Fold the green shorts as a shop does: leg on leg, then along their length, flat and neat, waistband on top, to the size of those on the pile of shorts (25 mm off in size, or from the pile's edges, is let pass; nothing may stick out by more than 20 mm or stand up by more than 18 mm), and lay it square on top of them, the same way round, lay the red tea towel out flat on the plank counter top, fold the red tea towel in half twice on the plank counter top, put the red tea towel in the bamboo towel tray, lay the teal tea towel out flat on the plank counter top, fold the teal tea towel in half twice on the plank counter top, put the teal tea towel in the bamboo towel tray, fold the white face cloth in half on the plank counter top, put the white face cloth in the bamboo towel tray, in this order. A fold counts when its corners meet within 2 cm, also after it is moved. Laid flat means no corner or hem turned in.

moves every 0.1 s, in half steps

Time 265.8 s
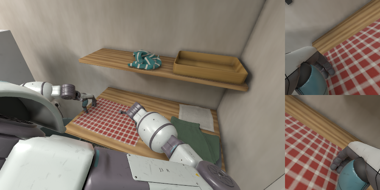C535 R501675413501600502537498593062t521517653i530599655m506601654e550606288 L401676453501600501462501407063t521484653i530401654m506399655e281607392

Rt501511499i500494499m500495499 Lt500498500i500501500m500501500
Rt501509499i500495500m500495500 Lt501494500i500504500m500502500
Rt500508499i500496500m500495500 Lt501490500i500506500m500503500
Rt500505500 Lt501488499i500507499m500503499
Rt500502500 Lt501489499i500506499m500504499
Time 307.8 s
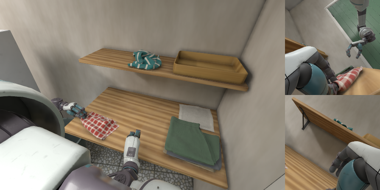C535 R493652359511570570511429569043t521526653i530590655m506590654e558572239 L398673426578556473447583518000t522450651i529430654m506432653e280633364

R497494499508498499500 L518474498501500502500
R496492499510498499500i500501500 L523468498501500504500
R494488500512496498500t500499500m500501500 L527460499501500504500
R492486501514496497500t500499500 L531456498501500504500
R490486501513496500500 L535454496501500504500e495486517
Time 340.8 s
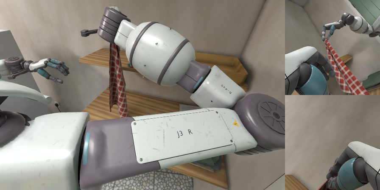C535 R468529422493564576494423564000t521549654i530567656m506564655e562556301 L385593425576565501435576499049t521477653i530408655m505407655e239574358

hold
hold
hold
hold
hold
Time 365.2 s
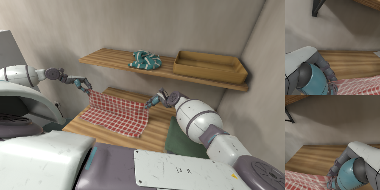C535 R512639420427568509522511597000t521549654i530567656m506564655e561581277 L404640458562568462457489410000t522451651i529432654m506431653e264589388

R513538531496496501500 L510538535496504499500e530522519
R512538534496496501500 L512538534496504499500e533522520
R512538534499496503500 L512538534
R512538534499496503500 L512538534496504499500
R512536534496496501500 L510536535496504499500
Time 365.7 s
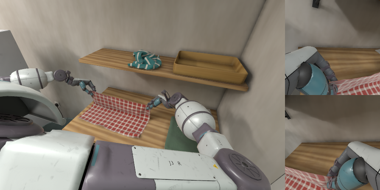C535 R515649429425566504518513597000t521549654i530567656m506564655e557590288 L407650466561566456453486413000t522451651i529432654m506431653e273596393

R512536534496496501500 L511536537496504501500
R512536534497496503500 L511536537496504501500
R512536536497496503500 L512534536496504499500
R513534538496496501500 L512534536496504501500
R514532540494494500500e479514560 L513534538495506504500
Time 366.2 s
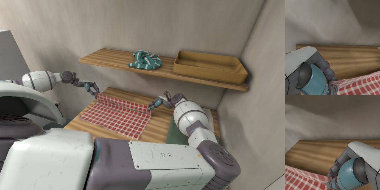C535 R519658438424565499513518598000t521549654i530567656m506564655e552598300 L410659475559565451450482416000t522451651i529432654m506431653e285603397

R514530540491492499500 L514532540496508506500
R512532540490492497500 L514532542494508506500
R512534540490492497500 L514534542494508506500
R514530542490490497500 L515530543494508506500
R515526543491490499500 L515528543494510508500e576494537
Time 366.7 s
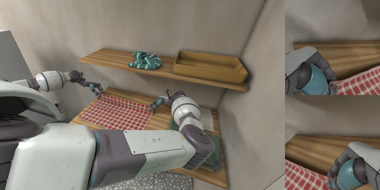C535 R522666448425564487505526596000t521549654i530567656m506564655e544601319 L414668485551564443444474421000t522451651i529432654m506431653e302606405

R514524546491490499500 L515526543493510509500
R514524546489490500500 L515522543492510507500
R514518542489490500500 L514520542493508505500
R513514538491492499500 L514514540493508505500
R510508530494494500500 L510510530495506504500
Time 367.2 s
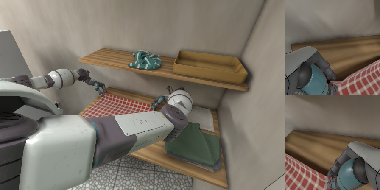C535 R525671458425562476497534594000t521549654i530567656m506564655e529599344 L417672496543561434439466428000t522451651i529432654m506431653e326604414

R507504521496494499500 L509506520497506503500
R503502509 L503504509
hold
R502500499
L500498500
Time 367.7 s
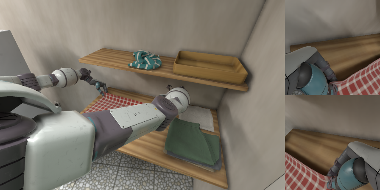C535 R526672460426562473495535594000t521549654i530567656m506564655e521596355 L418673497541561433438465430000t522451651i529432654m506431653e335602416

hold
hold
hold
hold
R502500499503502501500i499489496 L500498500502498499500t501496499i500505499
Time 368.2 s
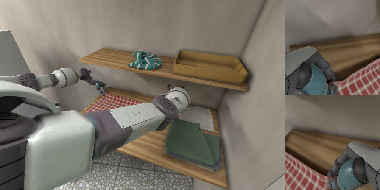C535 R526672460426562473495535594000t521549654i530567656m506564655e521596355 L418673498541561433438465430000t522451651i529432654m506431653e335602416

R502500499504504499500t501511496i499493497m500498498 L498498501504496499500t501497499i500503499
R502500499504506499500t501507498i499495498m500499499 L498500501504494499500t501498500m500499501
R501498502504506499500t500499499i500501499m500504500 L499498503506494498500t501500500i500501499m500498501
R501500504506506498500t500501499i500498499m500501500 L501500504506494498500t500504501i500498500m500497501
R503500508508506497500t501498499i500501499m500504500 L500500506506494498500t500510502i500492501m500493501
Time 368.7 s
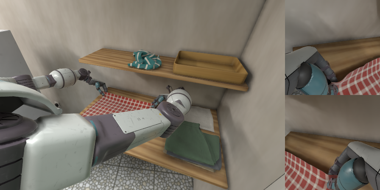C535 R526672461426564479500531595000t521549654i530568655m506567655e526599348 L418673498545564438441469425003t522453652i529430654m506429654e329603415

R503500508508508499500t501499499i500499499m500501500 L503500508507492495500t499506502i500495501m500497501
R503500508506508500500t501496499i500503499m500504500 L503498509507492495500t500506501i500494501m500495501
R503500508508508497500t500498500i500502500m500501500 L503500509508492497500t500501500i500498500m500499500
R506498513513512494500t500496500i500505500m500504499e529506460 L502498512515488499500t500504500i500496500m500496500
R508502512518518490500m500503500e539510442 L501500515518482498500t500501500i501500500m500500499
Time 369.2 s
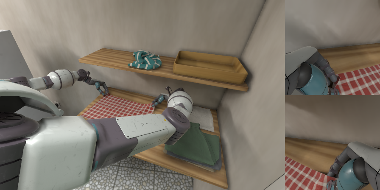C535 R528672464427568491510523597006t521545653i530571654m506571654e531601342 L419673502551568448448477418018t521461653i529423655m506423655e323605413

R507500514519522489500t500495500i500505500m500506500 L501498516522478497500t500504500i500497500m500497500
R508496516519522489500t500498500i500502500m500502500 L503494520524478496500t500501500i500499500m500499500e452504485
R510498518518520490500t500495500i500504500m500504500 L503498520523480498500t500504500i500496500m500495500
R510498518517518488500t500498500i500502500m500502500 L503496520519482500500t500501500i500499500m500499500
R510486516513514489500t500495500i500505500m500505500 L502486518515486499500t500504500i500496500m500496500
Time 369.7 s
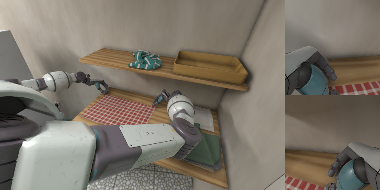C535 R531671470435575514528506596016t521540653i530576654m506576654e537603329 L420672508560575471463494407024t521464653i530420655m506419654e312606409

R511472513510510492500t500498500i500502500m500502500 L501472515513490500500t500501500i500499500m500499500
R507462508506508494500t500495500i500505500m500505500 L501464510511494500500t500504500i500496500m500496500
R501466502504506492500t500498500i500502500m500502500 L501464502508496504500t500501500i500499500m500499500
R495466493502504493500t500495500i500505500m500505500 L501466491504498505500t500504500i500496500m500496500
R487466488500500494500t500498500i500502500m500502500 L502464482504498505500t500501500i500499500m500499500
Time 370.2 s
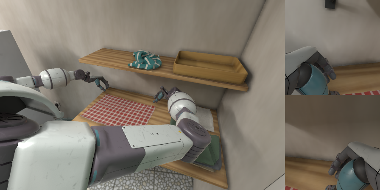C535 R531662470441578521533500594028t521534653i530582654m506582654e543599324 L420663509559578479467500406033t521468653i530415655m506415654e307602409

R484464478498500494500t500495500i500505500m500505500 L498464471502500506500t500504500i500496500m500496500
R478462472498500494500t500498500i500502500m500502500e532462470 L501464461502500506500t501501500i500499500m500499500e462468500
R474464467498500494500t500495500i500505500m500504500 L501464460502500506500t501504500i500496500m500496500
R473468465498498494500t501497500i500502500m500502500 L502468457502500506500t500501500i500499500m500499500
R477478470t501495500i500504500m500505500 L501478461t500504500i500496500m500496500
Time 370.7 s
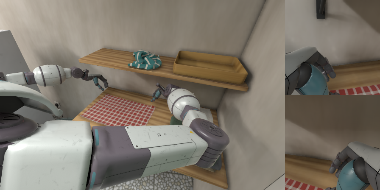C535 R525654463446582520533499594038t521529653i530587654m506587654e550590316 L420655499555582482468500405040t521472653i530412655m506412654e297595409

R484484478497500499500t500493500i500507500m500507500 L499482473499502503500t500507500i500494500m500494500
R490492489t500490500i500510500m500509500 L499490485t500510500i500491500m500491500
Rt500491500i500509500m500509500 L501496496t500509500i500492500m500492500
L500500500500500500500
hold
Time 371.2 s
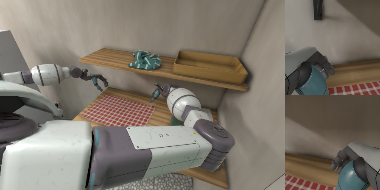C535 R524652461446582519533500594061t521518653i530599654m506599654e552588313 L420653496554582481467500406061t521483653i530401655m506401654e294594408

hold
R500498500
R500496500 L500498500
Re506502500 L501496502e495504504
R501496502e510508499 Le492510507
R500500500e512516498 Le490518508
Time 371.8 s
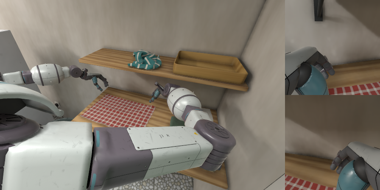C535 R524652460446582519533500594061t521517653i530599654m506600654e553589313 L420653496554582481467500406062t521483653i530401655m506401654e293595408

Re513516495 Le490520508
Re513520495 Le490524508
Re513526495 Le488528508
Re514528497 L500496500e488530508
Re514530497 Le488532508
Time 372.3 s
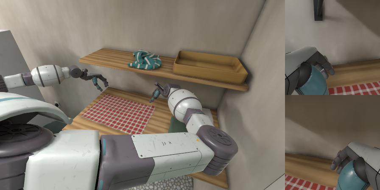C535 R524652460446582519533500594061t521517653i530599654m506600654e556595312 L420653496554582481467500406062t521483653i530401655m506401654e291602410

Re514530497 Le491532510
Re512530498 Le491532510
R500498500e510530499 Le492532507
Re508530499 L500498500e494530506
R500500500e508528499 Le494528506
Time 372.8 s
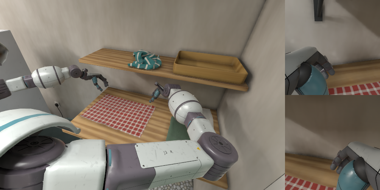C535 R524651460446582519533500594061t521517653i530599654m506600654e559603312 L420653496554582481467500406062t521483653i530401655m506401654e289610413

Re508528499 L502502499e494528508
Re506526500 Le496528506
R500502500e504522501 L500500500e498522505
Re504518501 Le497518503
R500504500e503516501 Le497514503
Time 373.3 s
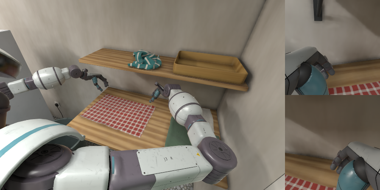C535 R524652460446582519533500594061t521517653i530599654m506600654e561609312 L420653496554582481467500406062t521483653i530401655m506401654e288616414

Re503512501 L500502500
L500502500
hold
hold
hold
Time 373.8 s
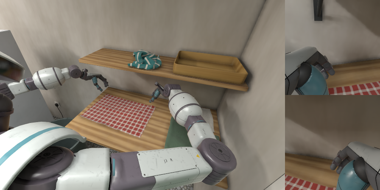C535 R524652460446582519533500594061t521517653i530599654m506600654e561610312 L420653496554582481467500406062t521483653i530401655m506401654e287618415

R494502494501496497500 L506504498503504501500
R487502488502492495500t500499500 L512506498505508502500t500501500i500499500
R480502479506488492500 L518506496510514503500
R474500473507484491500i500501500m500501500 L521508495512518504500m500499500
R465500468507480489500 L527510493515522506500
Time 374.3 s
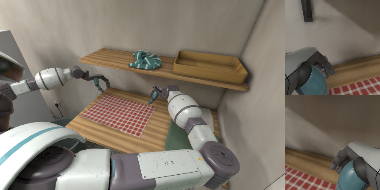C535 R519652456449584517523494597063t521517653i530599654m506600654e562610309 L424655495550585481457506410063t521484653i530400655m505400654e290618416

R460502465506476487500t500499500i500501500 L531510491517524505500t500501500i500499500m500499500
R458504464508476487500 L533510491517526507500
R458504464508476487500t500498500i500501500m500501500 L532510489517526507500t500501500i500499500m500499500
R458504466508476487500 L534510488517526505500
R457506466509476489500i500501500m500501500e504494486 L535512490517526505500t500501500i500499500m500499500
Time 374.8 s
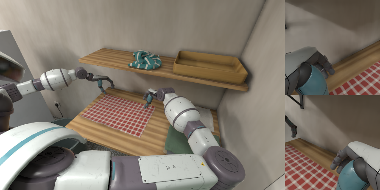C535 R509653446458589514501485599065t521515653i530600654m506601654e563610304 L432657493541590484437516424065t521485653i530399655m505399654e296620418

R455506467509476489500 L533512491517526507500
R455506467508476487500i500501500m500501500 L535510490517524507500t500501500i500499500m500499500
R455506467506476487500 L532510489517524505500t500501500
R453506470506476487500t500499500i499501500 L534510488517526505500t500501500i500499500m500499500e527502512
R453506470508476487500 L534512488517526507500t500501500e528498514
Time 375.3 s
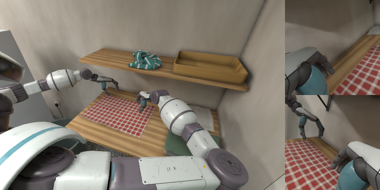C535 R497654438466593512478479595067t521514653i530602654m506602654e564610301 L441660490533594490420522444067t521486653i530398655m505398654e303621421

R452508470508476487500i500501500m500501500 L535512490517526507500t500501500i500499500m500499500
R453508470508476487500t500499500 L534510488517526507500
R452508472508476487500 L534508488517526505500
R450508473504474488500 L534510488513526506500
R451508475500474489500 L535512490507528508500
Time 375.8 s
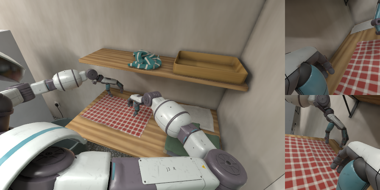C535 R485657430475596512455478586068t521514653i530602654m506603654e563611301 L449663487526596496408524468068t521486653i530398655m505397654e312622425

R450510477499472490500e496500525 L537512491506530511500
R450512477499472490500 L537512491506530511500
R448514478499472490500 L537510489505528509500
R446514479499472490500 L537510489505528509500
R444514479499472490500 L537510489506530511500
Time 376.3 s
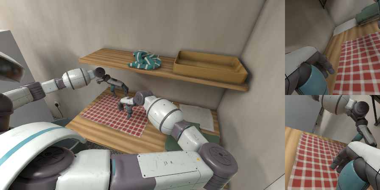C535 R472660424483598506433484573068t521514653i530602654m506603654e562613308 L458666485517598496402516495068t521486653i530398655m505397654e326622428

R444516479499472490500 L537510489506530511500
R444520479499472490500 L538510489506528511500e564484514
R443520482498470488500 L538510489506528511500
R441520482500470487500 L538510489506530511500
R441520482499472490500 L537512489503530509500
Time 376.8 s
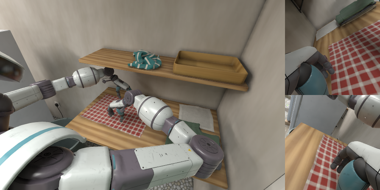C535 R457666419492600502415492553069t521514653i530602654m506603654e557616320 L468669482507600497403507522068t521486653i530398655m505397654e343619431

R446520485499476490500e480508547 L535510490503526509500
R453516487499478492500e482502545 L530508489505522509500
R463512490500482494500 L525506491505518507500
R472510493501488496500 L517504494503512503500
R486506496499494498500 L509502497501506502500
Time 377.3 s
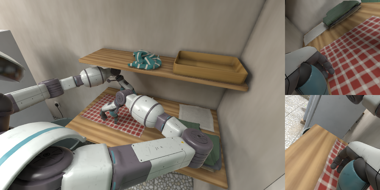C535 R447669416498600501408498539069t521514653i530602654m506603654e553618329 L474671480501600500407501538068t521486653i530398655m505397654e357617432

hold
hold
R500500500
L500502500
R497502499 L502504499
R496506499 L501506497
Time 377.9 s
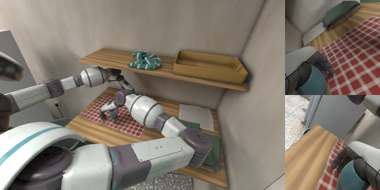C535 R447669416498600501408498538069t521514653i530602654m506603654e553618330 L474671480501600500408501538068t521486653i530398655m505397654e358617432

R493510498 L503510497
R493514498 L503514497
R495516498 L503516497
R499518498 L500518500
R500518500 L500518500
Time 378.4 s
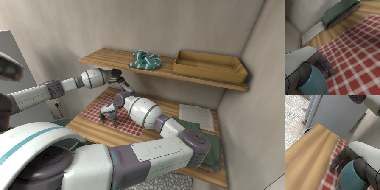C535 R445673416498600501408498538069t521514653i530602654m506603654e552620330 L475674479501600499408501538068t521486653i530398655m505397654e359619431

R500516500 L500516500
R500512500 L500512500
R500510500 L500510500
L500512500
R500508500500500500500t500499501 Lt500501500
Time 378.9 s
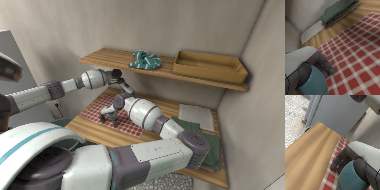C535 R445675416498600501408498538069t521513653i530602654m506603654e552621330 L475676479501600500408501538069t521487653i530398655m505398654e359620431

Lm501499500
Lt501501500
Rt501501500i500499500m500498500 Lt501498500i500502500m500501501
R503510501t501503500i500498500m500499500 Lt500497500m500501500
Rt501508500i500495500m500498500 Lt501492500i500505500m500503500
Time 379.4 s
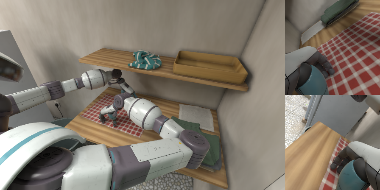C535 R445675416499600501408499538067t521514653i530601654m506602654e552621330 L475676479501600500408500538068t521487653i530399655m506398654e359620431

Rt501513499i500492500m500496500 Lt501487499i500507499m500504499
Ri500492500 Lt501487499i500507499m500504500
Rt501513499i500493500m500495500 Lt501488499i500506500m500505500
Rt500510499i500493499m500495499 Lt501491499i500505500m500505500
Rt500506500i500495500 Li500504500m500505500
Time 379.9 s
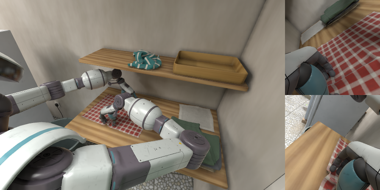C535 R446675416499600501408499538047t522525652i530591654m506595654e552621330 L475676479501600500408501538045t522472652i530408654m506405654e359620431

Rm500497500 Lt500497500m500504500
Rt500503500 Lt500500501
Rt500504500i500498500m500497501 Lt500499500i500502500m500502500
Rt500505500i500498500m500497500 Li500502500m500502500
Rt500507500i500497500m500497500 Lt500499500i500503500m500502500
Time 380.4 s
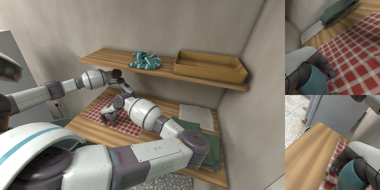C535 R446675416499600501408499539044t522526653i530588654m506591654e552621330 L475676479501600500408501538040t522471652i530410654m506409654e359620431

Rt500511498i500495499m500496499 Lt500495500i500505500m500503500
Rt500512498i500494499m500496499 Lt500492499i500506499m500503500
Rt501511498i500495499m500496499 Lt500492499i500506499m500503500
Rt501508499i500496500m500497500 Lt500493499i500505499m500504500
Ri500496500
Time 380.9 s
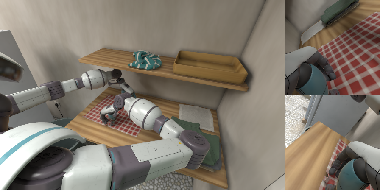C535 R445675416499600501408498538026t522537651i530582653m506585653e552621330 L475676479501600500408501538026t522462651i530418653m506414653e359620431

Rt500505499m500497500 Lt500496500i500503500m500503500
Rt500504500i500496500m500497500 Lt501496500i500503500m500503500
Rt500504500i500496500m500497500 Li500503500m500503500
Rm500497500 Lt500496500i500503500m500503500
Rt500504499i500496499m500497500 Li500503499m500503500
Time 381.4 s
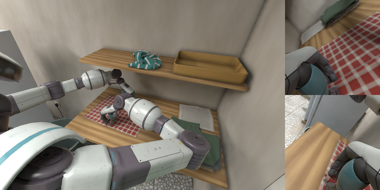C535 R445675416498600501408498538017t522542651i530577653m506581653e552621330 L475676479501600500408501538017t522458651i530422653m506419653e359620431

Rm500497500 Lt500496499i500503499
Rt500504499i500497499 Li500503500m500503500
Rm500498500 Lt500497499
Rt500503500i500498500 Li500502500
Ri500497500 Lt500498500i500502500m500501500
Rt500503500m500499500 Lm500501500
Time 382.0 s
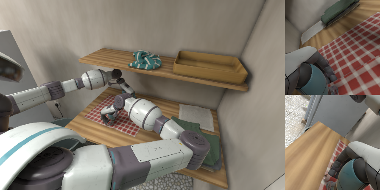C535 R445675416498600501408498538012t523544651i530575653m506578653e552621330 L475676479501600500408501538010t522454650i530426653m506422653e359620431

R500508500t500504499i500496500m500498500 Lt500498500i500502500m500502500
Rm500498500 Lt500497500i500502500
Rt500504499i500496499m500498500 Lm500502500
Rt500504499m500498500 Li500503499m500502500
Ri500497499 L499510503t500497499i500504499m500502500
Lt500496499m500502500
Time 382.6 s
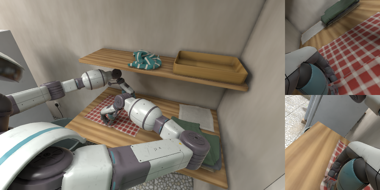C535 R445675416498600501408498538006t522547651i530573653m506575653e552621330 L475676479501600499408501538007t522453651i530427653m506425653e359620431

Ri500496500m500499500
hold
Rt500504499i500496499 Lt501496499m500502500
Ri500496499m500499500 Li500504499
hold
Rm500499500
Ri500496499 L498508501t501495499
R503502497t500504500m500499500 L497502499499500498500
R504494494 L497494497498500494500e484500501
R503482490499498498500t500505499i500495499m500499500 L496482495495500487500i500505500m500502500e475504500
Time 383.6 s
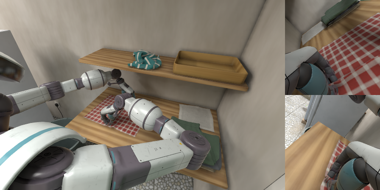C535 R446675415498600501408498538003t522549651i530571653m506573653e552621329 L475676478503600499408503538003t522451651i530429653m506427653e357621431

R502470487i500495499m500498500 L495470491494500483500i500504500
R503462484499500498500t500504499 L494462487491500480500t500497499
R506458481t500505499i500495499m500498500 L494458487490500478500t500496499i499503499m500502499
R508456480497500499500 L495460487490498476500
R507458478497498499500t500506498m500498499e513472494 L497462484490498476500i500504499
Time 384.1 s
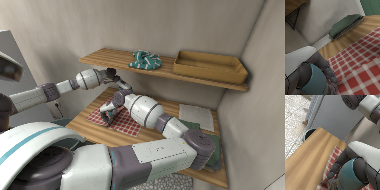C535 R447665411499600501408499538000t522550652i530569654m506571654e554616327 L474666475521598492410522537000t522450651i529431653m506428653e349625430

R507460478i499494498m500497499 L496462482490500476500m500502500
R507460478500498500500 L497462480490500476500
R509460478500498500500 L500462481490498476500t501495499e471522489
R511460477 L501464478491498475500
R510460475 L501464478491498475500i500505498m500502499
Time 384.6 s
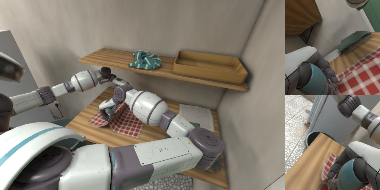C535 R449654405500600501407500537000t522549651i529569654m506569653e558610324 L475656470541590485416544533000t522450651i530431654m506429654e341631427

R512462473498498501500 L501466478490500478500t500495498
R512460475 L503464478490500476500
R510462475 L505466477490500476500
R510460475499498498500 L503468478491498475500
R510460473 L503464478492498477500
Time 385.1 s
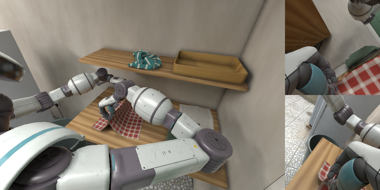C535 R452644398500600500406500535000t522549651i529569654m506569653e561605318 L476646464559578478427563528000t522450651i530431654m506430653e337640422

R510460475500498500500t501507498e511474482 L502466476490498478500e490528482
R509460476e509474482 L505464477490500478500
R509460478498498501500e506476487 L503466478493500481500
R509460478 L503464478494500483500
R509460478 L504464480494498483500
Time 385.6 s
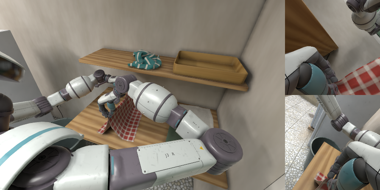C535 R454634392500600500406500534000t522550652i529570654m506569653e563599314 L477636458572565474439576522000t522450651i530431654m506430653e335646418

R507460477 L505462477494498483500
R507458477500498500500 L505464477494500483500
R507458478 L504462480494500483500
R508464480 L502470482495500485500
R507468483 L503470484495500487500
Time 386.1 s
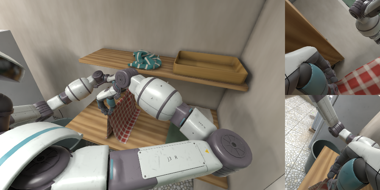C535 R456623386500600501406500533000t522550652i529570654m506569653e565595309 L479625453580552472451585518000t522450651i530431654m506430653e336652414

R504474488 L502478487496500489500
R503480490 L503484490497500492500e500508494
L502492495
L500496500499500498500
L500500500
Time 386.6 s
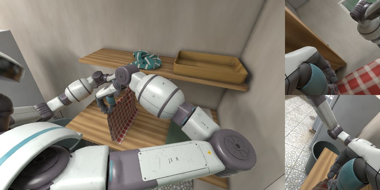C535 R457619384500600500406500533000t522550652i529570654m506569653e565593308 L479622451583548471455588516000t522450651i530431653m506430653e337654413

R500500500
hold
hold
hold
hold
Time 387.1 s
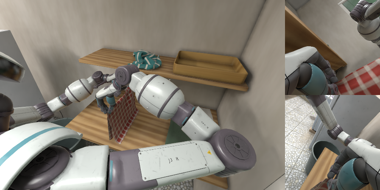C535 R457619384500600500406500533000t522550652i529570654m506569653e565593308 L479622451583547471456588516000t522450651i530431653m506430653e337654413

hold
hold
hold
hold
hold
